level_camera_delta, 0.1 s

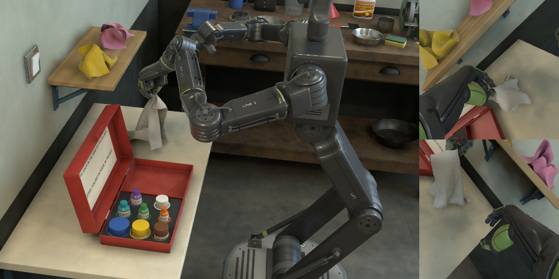R -91 973 1949, -17 98 -5, -93 -18 -33, 40, tips 15 19 124, 24 75 126, 6 74 125, -10 40 66, -21 39 59. L -147 912 1714, -1 100 1, 96 1 -27, 0, tips 19 -45 122, 25 -58 125, 5 -52 122, -10 -43 56, -22 -42 51. Base. Camera 1965, 3 53 85, 100 -5 0

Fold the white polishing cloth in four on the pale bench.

R500500500500500500501t500500500i500500500m500500500r500500500l500500501 L508463499500502500500t500475487i496517493m500508496r500500500l501501501 B500500500
